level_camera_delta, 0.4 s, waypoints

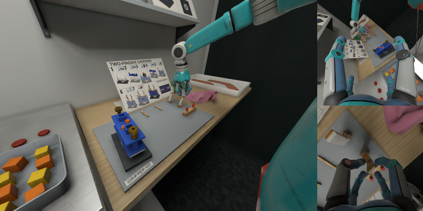R 138 214 565, 18 98 12, 68 -3 -73, 33, tips 0 -23 123, 23 0 123, 0 24 123, -23 0 123. L -298 -81 101, 66 46 60, 67 0 -74, 126, tips 0 73 123, 73 0 123, 0 -73 123, -73 0 123. Base. Head -42 28. Camera 1184, 0 47 88, 100 0 0

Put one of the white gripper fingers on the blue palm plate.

R500508500501500500501t500500500i500500500m500500500r500500500 L500500500 B500500500
